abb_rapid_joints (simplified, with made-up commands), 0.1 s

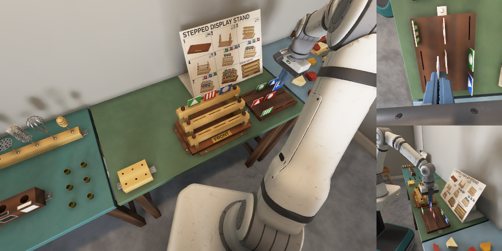R joints 12 31 94 0 54 41, 617 -115 146, 2 -1 -100, 79 61 1, 1. Torso joints 435. Camera -7 162 673, 54 10 -83, 18 -98 0
MoveAbsJ [11.6,31.0,93.6,-0.3,54.3,40.7], v10, fine, tool0;
g_MoveTo 1.4;
Set_torso [434.8];

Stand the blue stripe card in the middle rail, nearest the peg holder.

MoveAbsJ [8.0,24.3,103.7,-1.6,50.7,45.1], v500, fine, tool0;
g_MoveTo 0.4;
